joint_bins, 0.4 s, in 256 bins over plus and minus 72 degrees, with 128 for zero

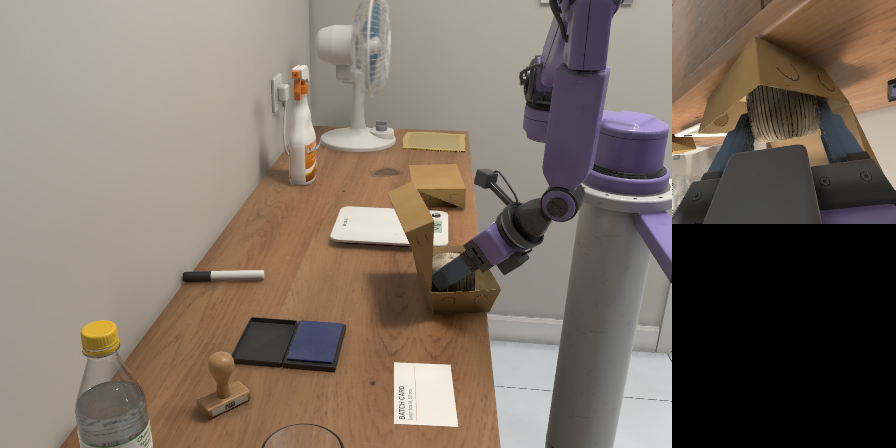R joints 35 -123 52 135 -69 43 8, 252 90 58, 62 -34 -70, 49 87 0, 71. Camera 289 1056 538, 14 -91 -39, -99 -15 0

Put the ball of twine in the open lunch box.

128 128 129 128 128 128 129 232
